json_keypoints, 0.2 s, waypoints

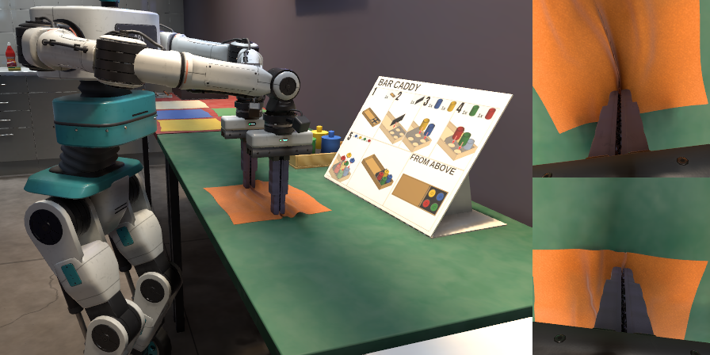R 573 -213 13, -1 0 -100, -83 -55 0, 2. L 462 -60 13, 0 0 -100, -84 -55 0, 2. Base. Camera 793 -1124 361, -25 92 -29, 96 26 1
{"right": {"points": [574.1, -213.0, 133.2, 582.5, -207.1, 13.1, 564.4, -219.1, 13.2]}, "left": {"points": [462.2, -60.4, 133.1, 452.6, -66.1, 13.1, 471.4, -53.7, 13.1]}, "base": [0.0, 0.0, 0.000]}

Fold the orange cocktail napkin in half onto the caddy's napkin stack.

{"right": {"points": [573.9, -213.4, 137.3, 585.9, -205.3, 17.1, 559.5, -222.8, 17.4]}, "left": {"points": [464.2, -58.8, 130.1, 454.5, -64.2, 10.0, 474.9, -50.7, 10.2]}}
